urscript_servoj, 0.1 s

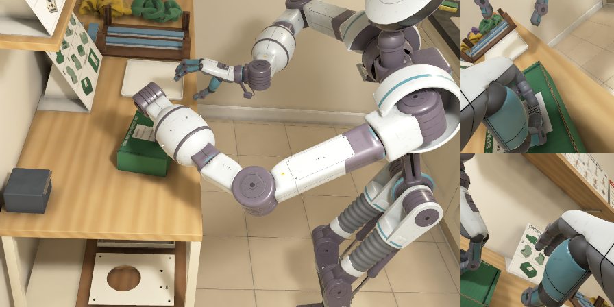R joints 74 71 -80 137 -20 -76 96, 646 -288 185, 70 -13 -71, 69 -13 71, 76, tips 21 10 153, 30 107 155, 6 106 154. L joints 81 14 -61 76 84 -75 -49, 731 -143 70, 0 -2 -100, 15 99 -2, 5, tips 23 -40 132, 27 -77 134, 9 -54 91. Torso joints 497. Base. Camera 729 1442 1246, -12 -78 -61, -99 6 11
servoj([1.2950, 1.2430, -1.3971, 2.3947, -0.3464, -1.3343, 1.6814]) # right
rq_move(91) # right
set_thumb([0.021, 0.010, 0.153]) # right
set_index([0.030, 0.107, 0.155]) # right
set_middle([0.006, 0.106, 0.154]) # right
servoj([1.4125, 0.2364, -1.0634, 1.3184, 1.4674, -1.3077, -0.8471]) # left
rq_move(244) # left
set_thumb([0.023, -0.040, 0.132]) # left
set_index([0.027, -0.077, 0.134]) # left
set_middle([0.009, -0.054, 0.091]) # left
set_torso([0.497])
set_base([0.000, 0.000, 0.0000])

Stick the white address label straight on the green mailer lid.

servoj([1.3236, 1.3573, -1.3763, 2.3676, -0.3022, -1.2007, 1.7167]) # right
rq_move(50) # right
set_thumb([0.021, -0.001, 0.153]) # right
set_index([0.030, 0.118, 0.155]) # right
set_middle([0.006, 0.117, 0.154]) # right
servoj([1.4015, 0.2465, -1.0669, 1.3379, 1.4662, -1.3077, -0.8389]) # left
rq_move(238) # left
set_thumb([0.024, -0.038, 0.133]) # left
set_index([0.026, -0.078, 0.135]) # left
set_base([0.000, 0.000, -0.0004])
